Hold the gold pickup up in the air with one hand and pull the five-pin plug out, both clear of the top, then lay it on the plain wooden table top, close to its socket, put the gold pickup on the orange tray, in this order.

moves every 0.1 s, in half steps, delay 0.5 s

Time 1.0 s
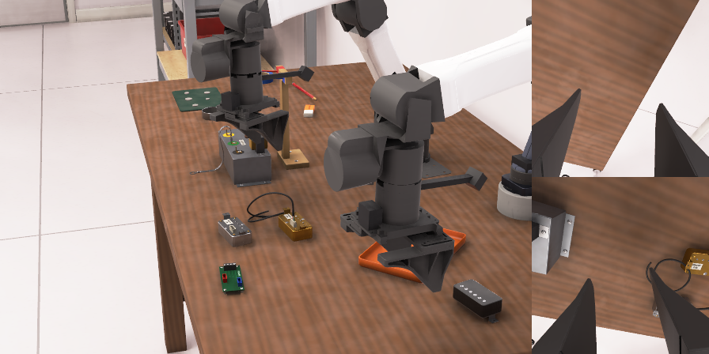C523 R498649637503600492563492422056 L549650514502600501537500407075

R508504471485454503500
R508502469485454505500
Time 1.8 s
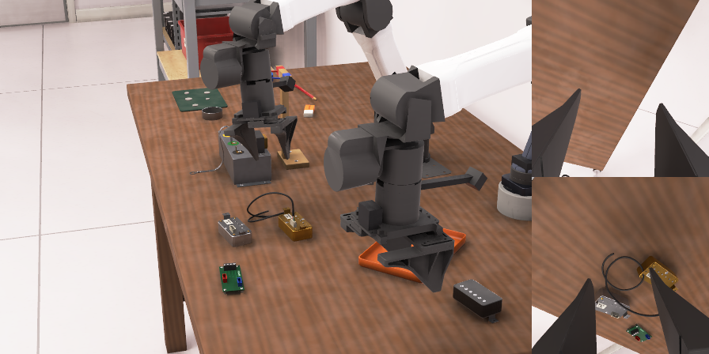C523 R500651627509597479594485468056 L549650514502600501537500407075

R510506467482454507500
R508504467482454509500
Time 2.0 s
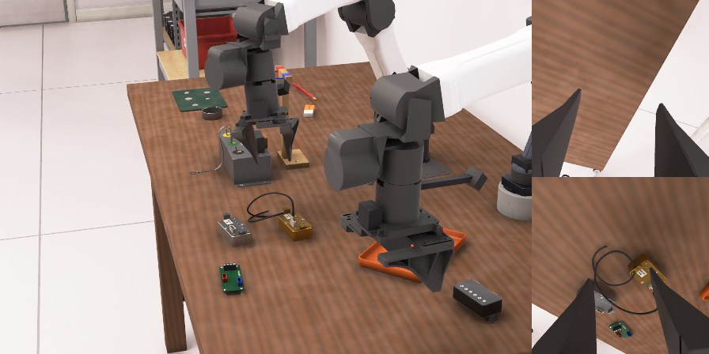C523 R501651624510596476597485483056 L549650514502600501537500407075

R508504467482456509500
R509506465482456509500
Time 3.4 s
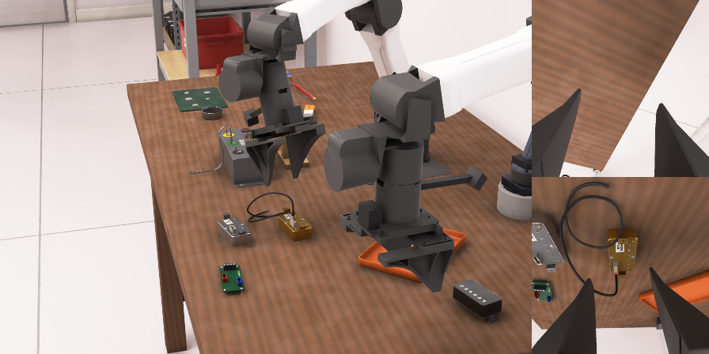C523 R504655611521590462588500548055 L549650514502600501537500407075

R497570463474516489500
R491566474480514490493
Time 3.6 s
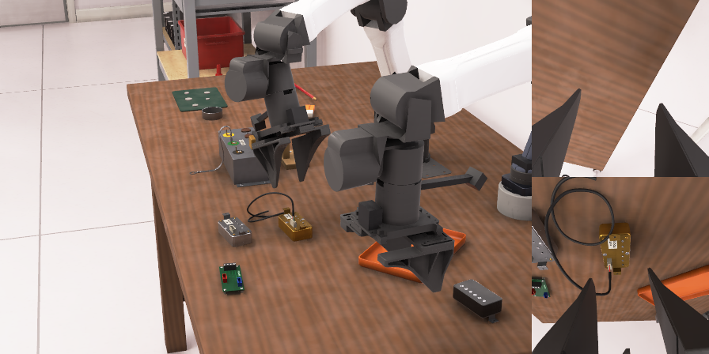C523 R508656610522587455590500545053 L549650514502600501537500407075

R493552493
R497532507495504495500
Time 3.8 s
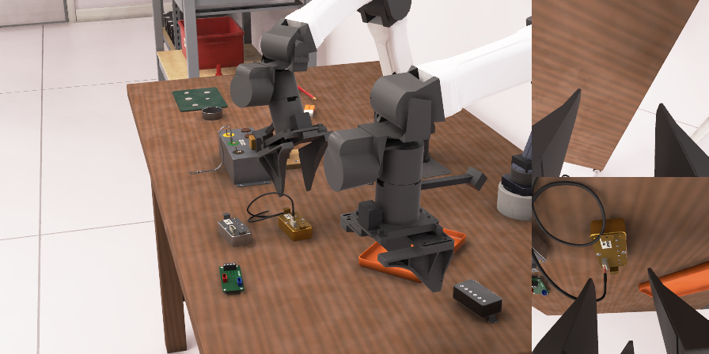C523 R510660608523582447592500540053 L549650514502600501537500407075

R496514520
R497506526
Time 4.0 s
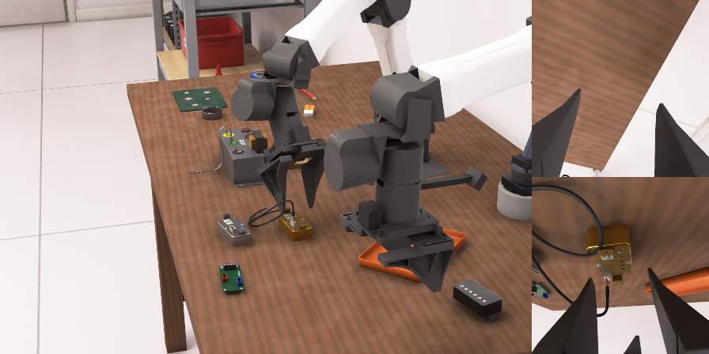C523 R510666604523576439593500536053 L549650514502600501537500407075

R498502522
hold
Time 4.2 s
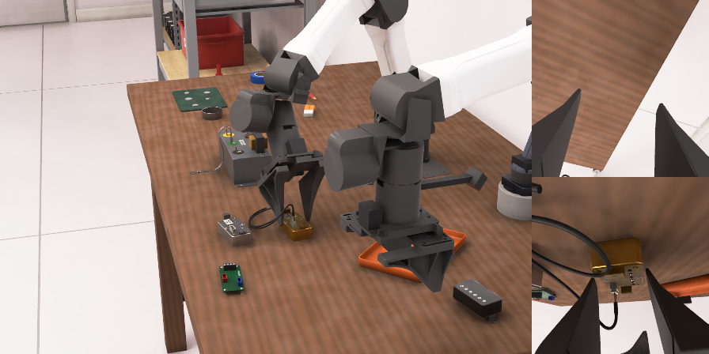C523 R509671601522571433595501532046 L549650514502600501537500407075

hold
R502502509
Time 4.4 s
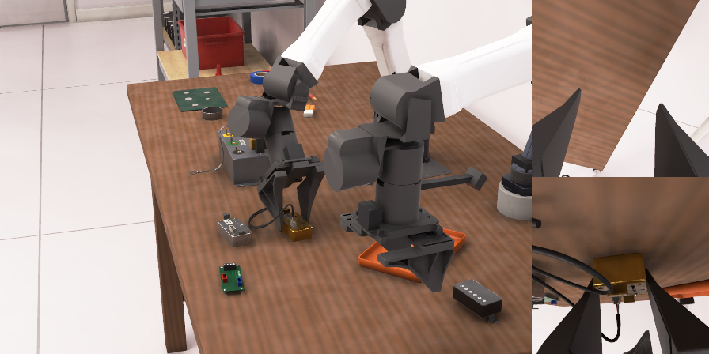C523 R509673603522570432595500531046 L549650514502600501537500407075

R502502509502500498460
R502502509502500498460
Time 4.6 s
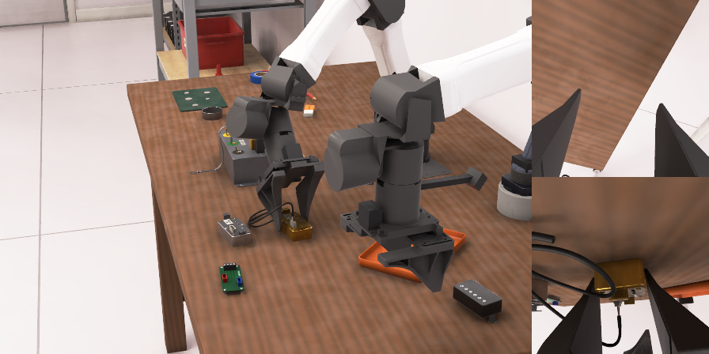C523 R508673604523570432595500532046 L549650514502600501537500407075

R501502506502500500462
hold
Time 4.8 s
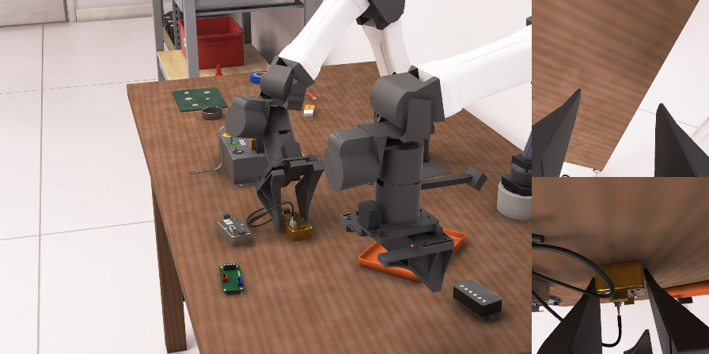C523 R508673604523570432595500531046 L549650514502600501537500407075

R501498506 L502498502500500500460
R503478505 L503486517499496504460
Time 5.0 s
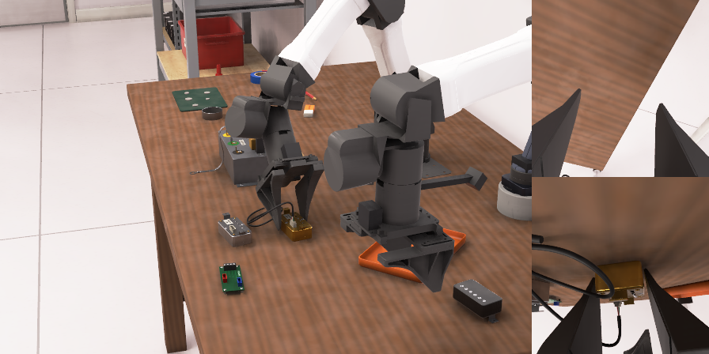C523 R508673604523570432595500531045 L549650514502600501537500407075

R508456502503500505500 L507472536498492508460
R509438498504500519500 L512452562498488512500
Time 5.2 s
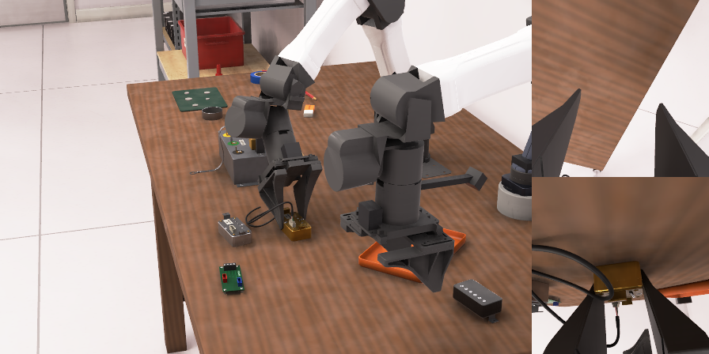C523 R508673605523570432595499532038 L549650514502600501537500407075

R510428490503498535500 L513440582499486516500
R519428485499496547500 L513434592500484518500
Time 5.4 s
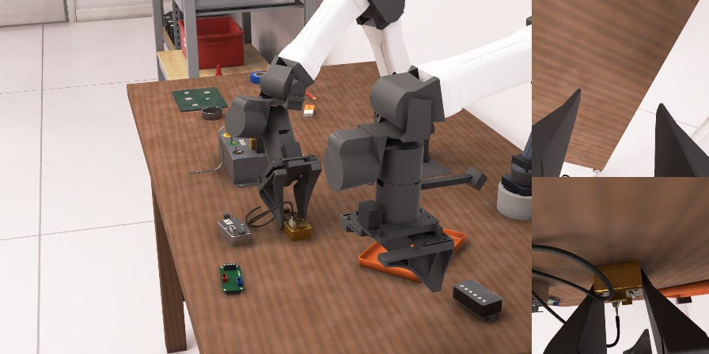C523 R508673605523570432595499532038 L549650515502600501536500407062

R527436485499496549500 L514434596500482518500
R534440484495500548500 L515434599502480519500
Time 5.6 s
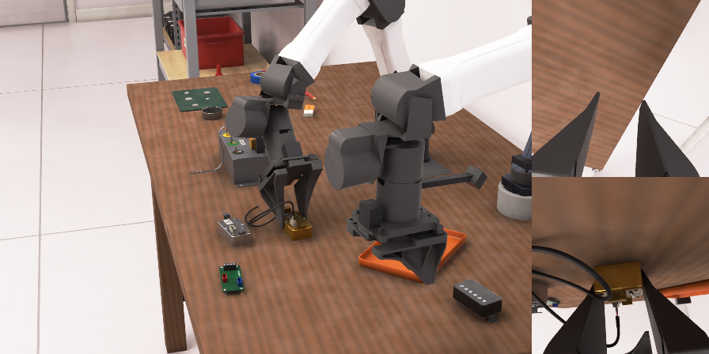C523 R509672605524571433595498532038 L549649516501600501538501407030

R534440480490502549500 L515434603506478522500
R537438477485506548500 L515436603508478522500
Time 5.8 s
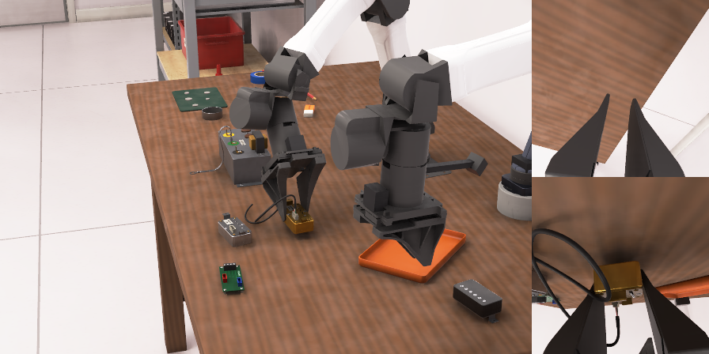C523 R510668606520574435595502531038 L550645521497600500541501409022

R539438475481508547500 L517438603510478522500
R544438474475510546500 L517444601514478523500
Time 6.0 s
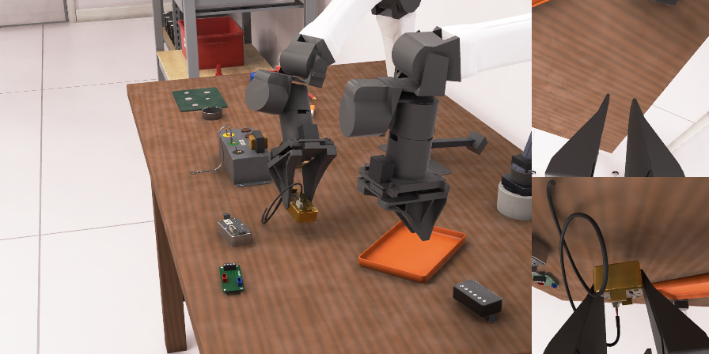C523 R512662605510576436593515533038 L551640529491600500545504411022

R546440472471510543500 L515448601518476524500
R547440470466512540500 L510456594520476524500
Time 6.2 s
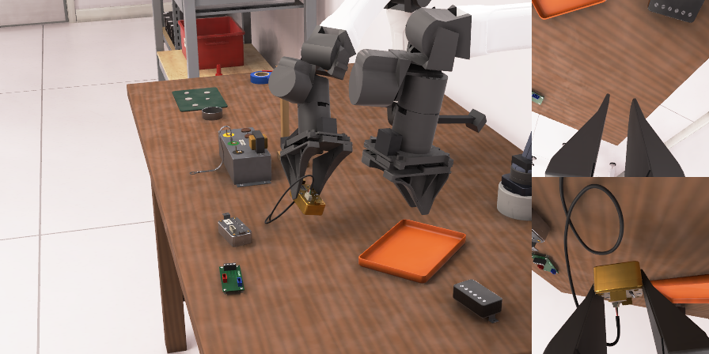C523 R515659604500577436591527533038 L551634537485599500550507413022

R545440470460514537500 L505464589522476525500
R545438470455516532500 L504472582524478523500
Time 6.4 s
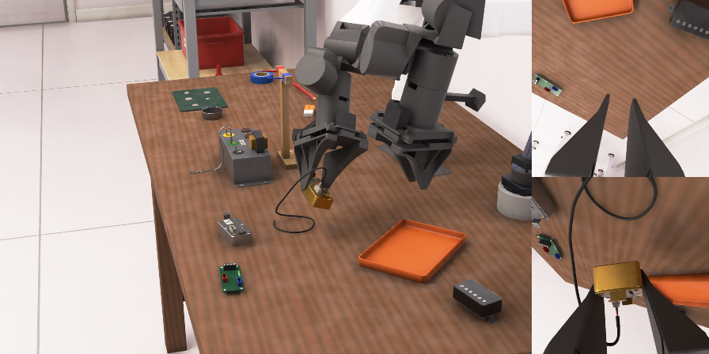C523 R519655603490575434587539530038 L552629546477597501554513417022

R547440470452516527500 L502480576526480521500
R544442472451516523500 L499486567529482520500
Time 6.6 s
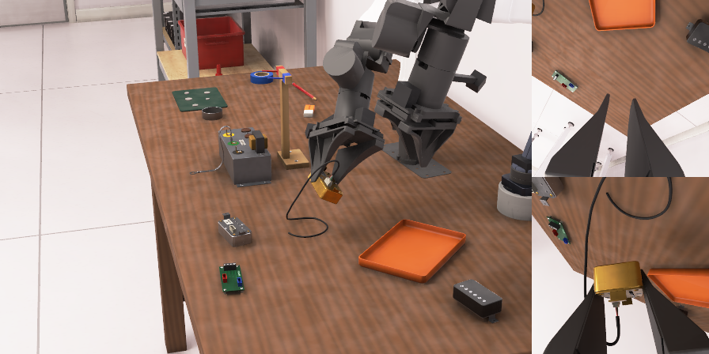C523 R523651601479569431582551526038 L553624555471596504558521421022

R543444476448516516500 L496494560531484518500
R539448479447516512500 L496502554533484517500
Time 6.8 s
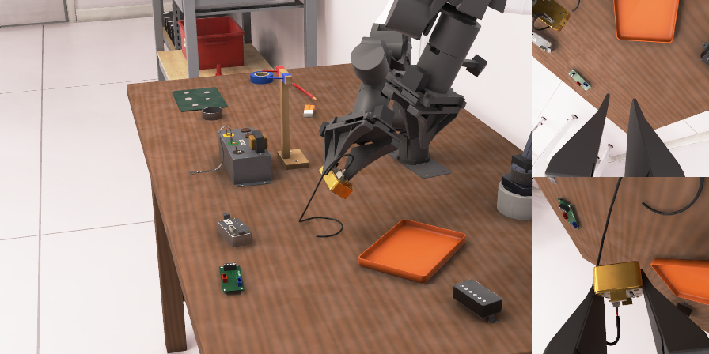C523 R528648600470561427577561519038 L554620563463593507562530427022

R534450480446516508500 L495508548534486513500
R525456485452514505500 L496512540531490510500
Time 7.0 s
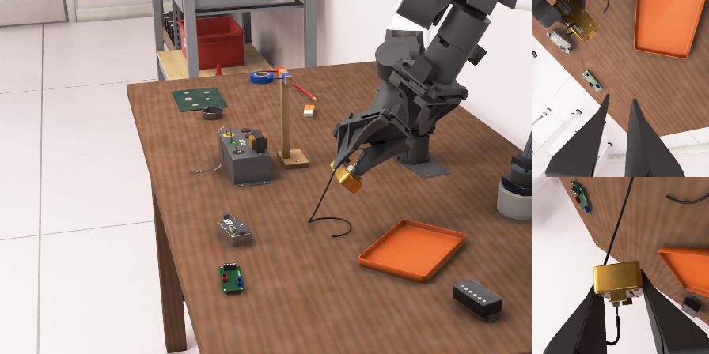C523 R533644597460547422571570506038 L554617572455588513564542435022

R518462489461510501500 L497510528525492507500
L499508518515496505500
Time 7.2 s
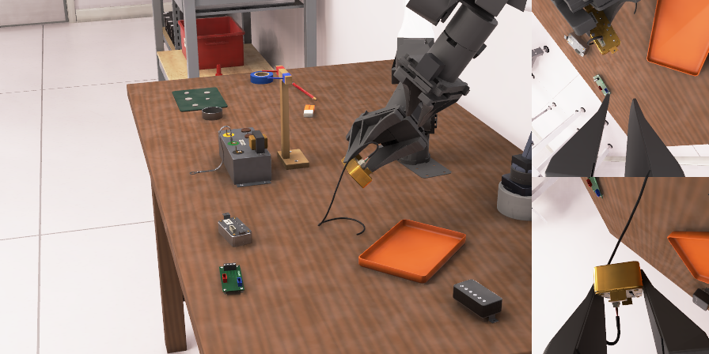C523 R537642596454536419567574494038 L554617577450584518564551443022

hold
R501480494
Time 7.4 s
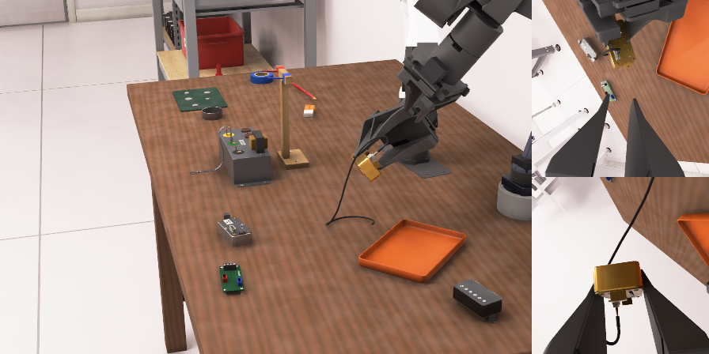C523 R539640595451527417566574485038 L553617580446581523564557449022

R501482496490502500500
hold
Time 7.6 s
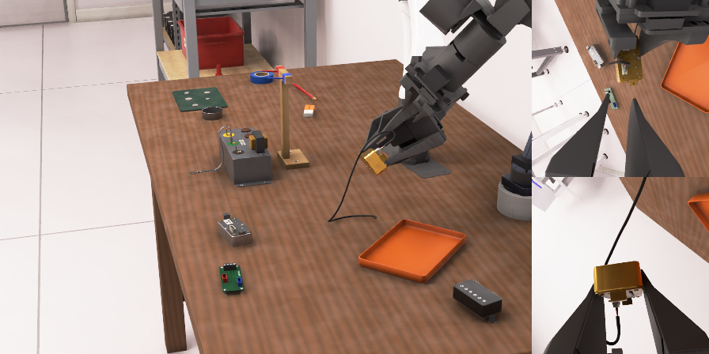C523 R542638594447517417564572474038 L553618583443577528564563456022

hold
L497516507507502503500
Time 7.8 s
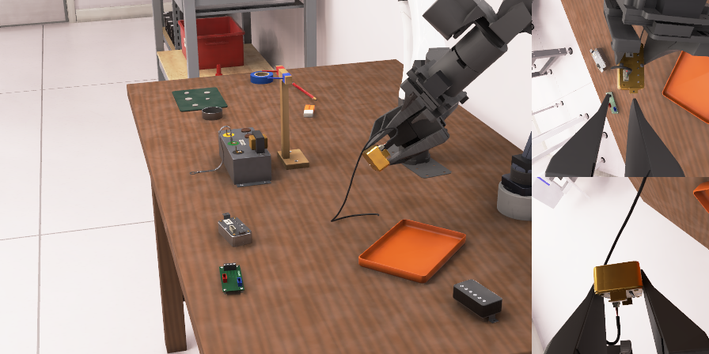C523 R542637594446513417564570469038 L553619585442575530564566460022

L491532513515504505500
L487544516519506506500
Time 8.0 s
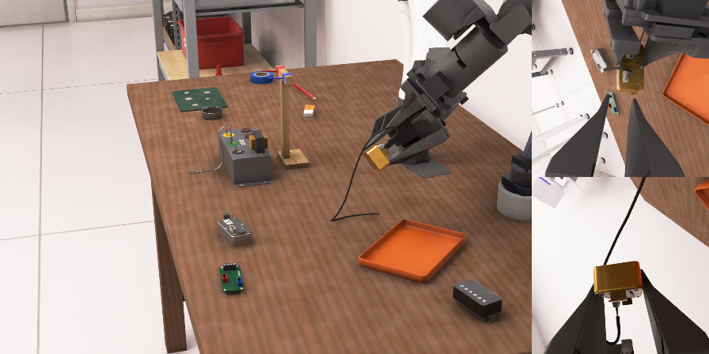C523 R543637594446512417564570469038 L552619585442575531564566460022

L481544515519506508500
L476542518519504508500
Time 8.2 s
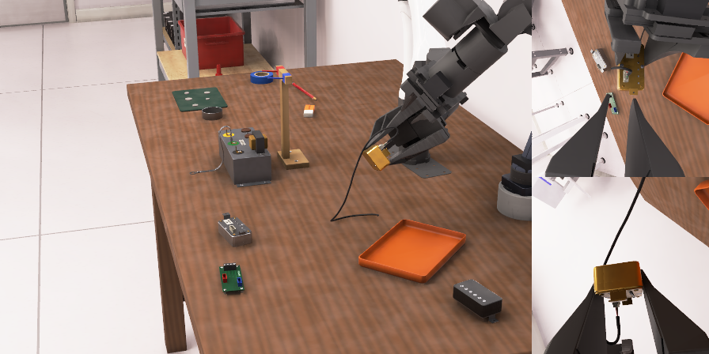C523 R543637594446512417564570469038 L552619585442575531564566460022

L476538520515504507500
L478534518509502504500
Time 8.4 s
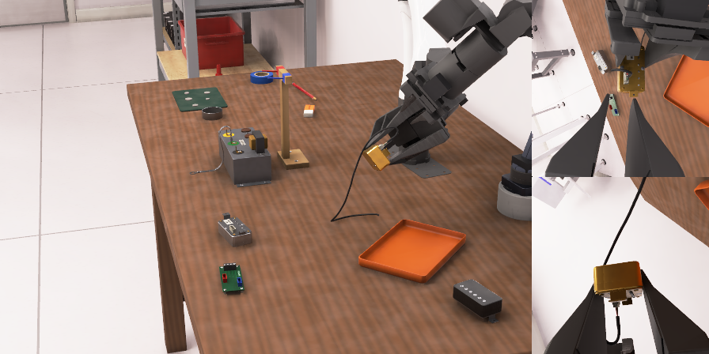C523 R543637594446512417564570469038 L552621586441573534563568462022

L481528513
L489520506
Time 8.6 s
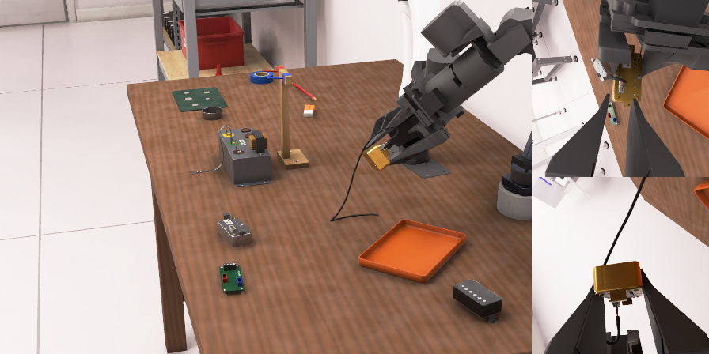C523 R543637594446512417564570469038 L551624587441571538562570464022

hold
L500506502
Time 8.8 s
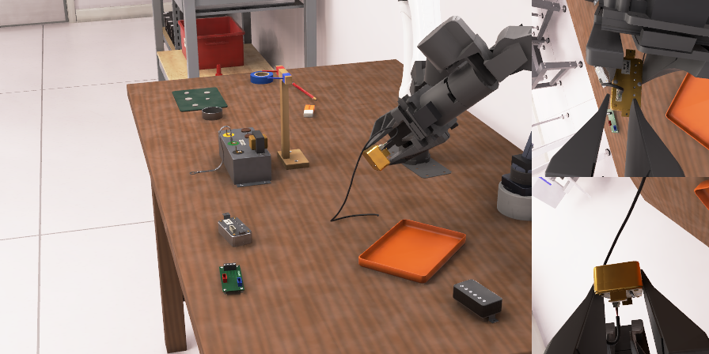C523 R543637594446512417564570469038 L549628588439568542559573467022

hold
L500504502502500500478
